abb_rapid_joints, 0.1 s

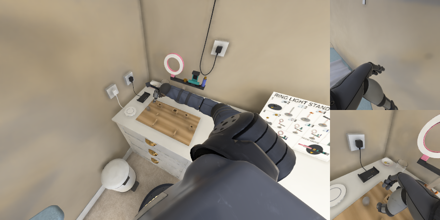R joints 23 49 -27 92 26 -60 79, 608 -396 130, 28 28 -92, 70 -71 -1, 44, tips 15 17 125, 24 76 125, 7 76 125, -10 40 66, -21 39 60. L joints 72 117 -68 135 46 -53 133, 428 501 429, 76 -21 -62, -26 -97 0, 96, tips 15 12 123, 21 -106 124, 4 -106 125, -13 -107 122, -28 -104 102. Torso joints 795. Base. Head -42 49. Camera 108 -52 703, 48 -43 -76, -67 -74 0
T_ROB_R: MoveAbsJ [22.9,49.4,-26.5,92.2,25.7,-60.2,78.7], vmax, fine, tool0;
T_ROB_R: g_MoveTo 43.8;
T_ROB_R: Set_thumb [15.1,17.3,124.6];
T_ROB_R: Set_index [23.6,76.1,125.3];
T_ROB_R: Set_middle [6.6,76.0,125.4];
T_ROB_R: Set_ring [-10.0,40.4,65.9];
T_ROB_R: Set_little [-21.4,39.1,59.7];
T_ROB_L: MoveAbsJ [71.6,117.3,-68.0,135.3,45.8,-53.1,132.9], vmax, fine, tool0;
T_ROB_L: g_MoveTo 96.0;
T_ROB_L: Set_thumb [15.0,12.0,123.1];
T_ROB_L: Set_index [21.1,-105.7,124.2];
T_ROB_L: Set_middle [4.0,-106.2,125.3];
T_ROB_L: Set_ring [-12.5,-106.9,121.5];
T_ROB_L: Set_little [-28.2,-104.4,102.2];
Set_torso [794.8];
Set_base [0.0,0.0,0.0];
Set_head [-41.9,49.4];

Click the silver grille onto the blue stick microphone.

T_ROB_R: MoveAbsJ [24.0,45.2,-29.9,87.3,22.6,-56.1,78.1], vmax, fine, tool0;
T_ROB_R: g_MoveTo 43.7;
T_ROB_R: Set_thumb [15.3,17.6,124.6];
T_ROB_R: Set_index [23.5,76.2,125.2];
T_ROB_R: Set_middle [6.6,76.1,125.4];
T_ROB_R: Set_ring [-10.1,40.4,65.2];
T_ROB_R: Set_little [-21.1,39.2,60.0];
T_ROB_L: MoveAbsJ [71.6,117.4,-68.3,135.4,45.4,-52.9,133.2], vmax, fine, tool0;
T_ROB_L: Set_thumb [15.0,11.9,123.1];
Set_torso [796.1];
